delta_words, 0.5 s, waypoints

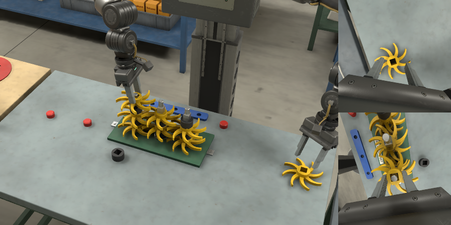R -105 918 1156, 16 98 -6, -34 0 -94, 41. L 438 1005 957, -27 94 -21, -61 0 79, 57. Base. Camera 1932, 1 65 76, 100 -1 0

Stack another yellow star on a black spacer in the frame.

R down 14 cw 1 close 10 L down 1 tipleft 1 B500500500
